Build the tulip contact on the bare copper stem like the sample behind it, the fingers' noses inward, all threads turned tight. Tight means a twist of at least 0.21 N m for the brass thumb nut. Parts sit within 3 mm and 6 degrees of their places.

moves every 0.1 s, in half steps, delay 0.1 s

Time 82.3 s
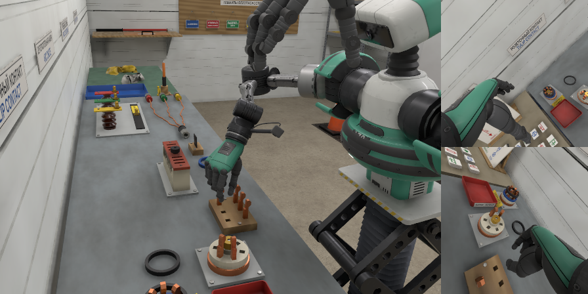C523 R507621458500600500434500425013t515527624i515567626m506543574r490540566l479539559e535568561 L525516356500600500599500511096t515512623i521394624m504394625r487393622l472396602e591539347

R490516596502566499500
R493512570502548499500
R494508543502530499500
R497504518503514500500
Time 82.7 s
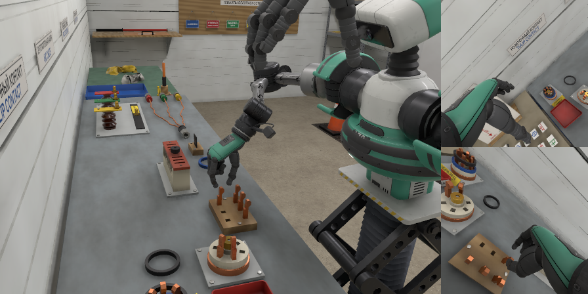C523 R506624478500600499406500465013t515527624i515567626m506543574r490540566l479539560e545568572 L525516356500600500599500511096t515512623i521394624m504394625r487393622l472396602e591539347

R499502506503504500500
hold
R500500500
R500504500
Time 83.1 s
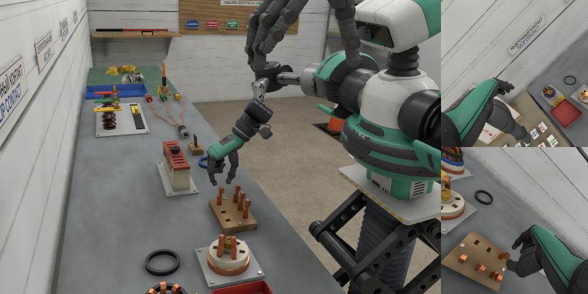C523 R505624481500600500404500471013t515527624i515567626m506543574r490540566l479539560e546568572 L525516356500600500599500511096t515512623i521394624m504394625r487393622l472396602e591539347

R500516500
R502526499
R502528499
R500522500t500504500i500495500
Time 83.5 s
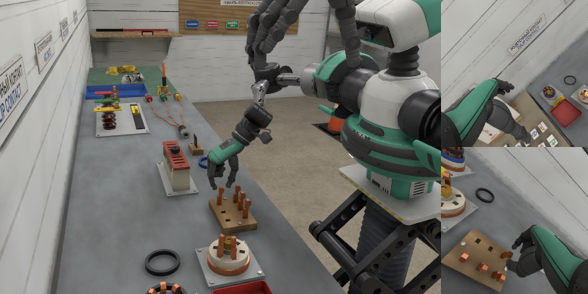C523 R505628481500600500404500471013t515527624i515567626m506543574r490540566l479539560e545569572 L525516356500600500599500511096t515512623i521394624m504394625r487393622l472396602e591539347

R501512502t500505500i500494500
R501504502i500494500
R500502500t500504500i500494500
Rt500504500i501494500
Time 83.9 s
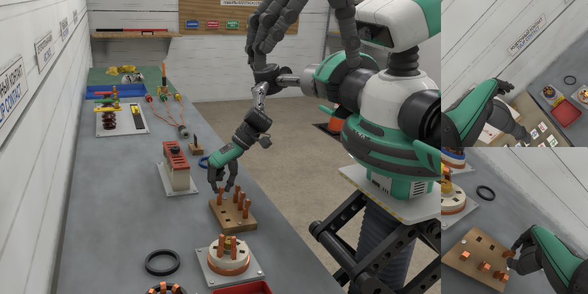C523 R505631481500600500404500471006t515532624i515561626m506543574r490540566l479539560e545570572 L525516356500600500599500511096t515512623i521394624m504394625r487393622l472396602e591539347

Rt500504500i501493500
Rt501503499i501495498
Rt501507497i501492496m500500498r500500498l500500498
Rt501512496i502489495m500500497r500500497
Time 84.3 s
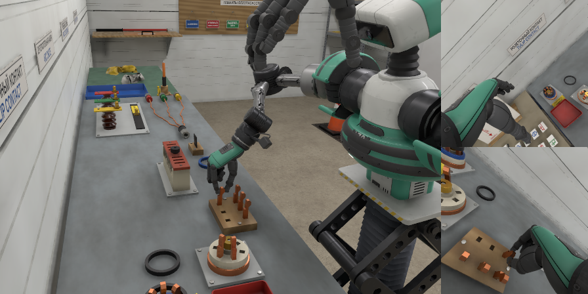C523 R505631481500600500404500471004t515532625i516558626m506543574r490540566l479539560e545570572 L525516356500600500599500511096t515512623i521394624m504394625r487393622l472396602e591539347

R500492500r500500497l501500497
R500472500m500500497r500500497e498484501
R502450493500492500500m500500497r500500497l501501498
R505434478500472500500m500500497r500500497l500500498
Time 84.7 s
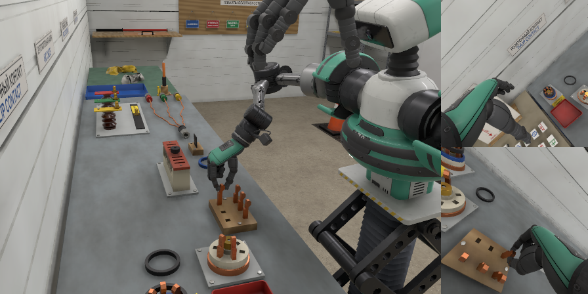C523 R505627481500600500405500470003t515533624i516557625m506544570r490540562l479540556e545569572 L525516356500600500599500511096t515512623i521394624m504394625r487393622l472396602e591539347

R508436460500448500500m500500497r500500497l500500498
R510458440502424499500
R511478429502408499500t502511497m500500497r500501497l500501498
R512486423500402500500
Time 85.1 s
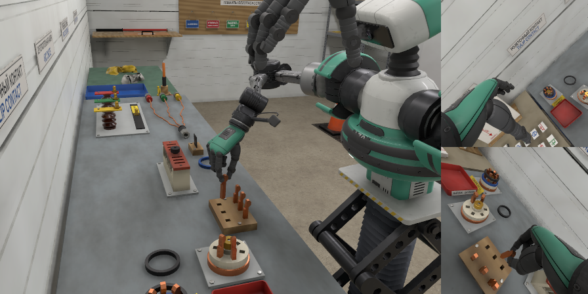C523 R507616471501600502427502432003t515533624i516557625m506544567r490540559l479540554e544565571 L525516356500600500599500511096t515512623i521394624m504394625r487393622l472396602e591539347

R512488423497402500500m500500497l500501498e455500451
R512488423497402500500e448498439
R513488425500402500500m500501498r499501499l500501499e441508419
R515490423500402500500e441516403
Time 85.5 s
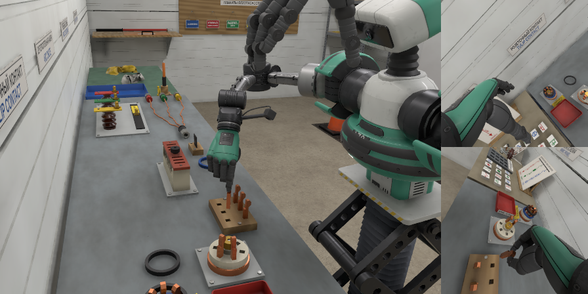C523 R509614454500600501491501400003t515533624i516557625m506544564r490541557l478541552e534565561 L525516356500600500599500511096t515512623i521394624m504394625r487393622l472396602e591539347

R515490423499402498500e446518389
R513488425497402500500r500502499e453514376
R513488425498402501500e463508363
R515488423498404501500e475500350
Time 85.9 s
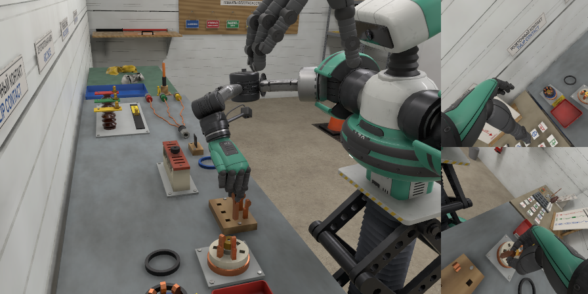C523 R512612438500600501560500420003t515533624i516557625m506545563r490543556l478542551e522568537 L525516356500600500599500511096t515512623i521394624m504394625r487393622l472396602e591539347

R516498428500408500500e492496349
R512516439500420500500e507498363
R509530454498440501500e514504398
R504538479500470503500e511510447
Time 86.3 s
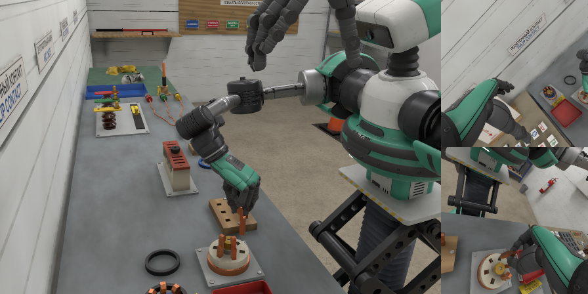C523 R515613423501600500596500472003t515533624i516557625m506545563r490543556l478542551e519568506 L525517356500600500599500511096t515512623i521394624m504394625r487393622l472396602e591539347

R500532497
R500518503
hold
hold
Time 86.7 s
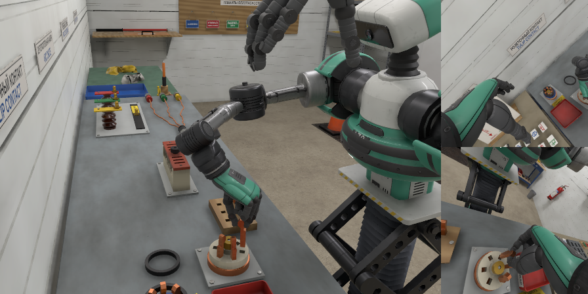C523 R515619422499600500598501480003t515533624i516557625m506545563r490543556l478542551e521570499 L525516356500600500599500511096t515512623i521394624m504394625r487393622l472396602e591539347

hold
hold
R499504498500504500500
R496508498500506500500
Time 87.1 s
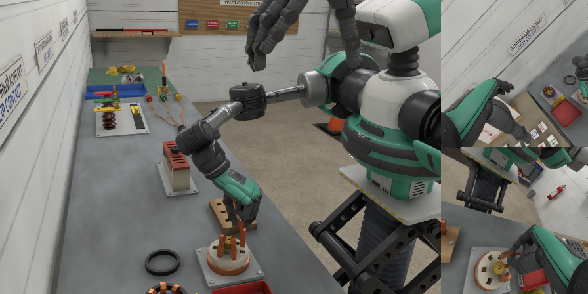C523 R515619421499600500598501479003t515533624i516557625m506545563r490543556l478542551e521570499 L525516356500600500599500511096t515512623i521394624m504394625r487393622l472396602e591539347

R497510500
R500510500500502500500
R502510499
R503508497
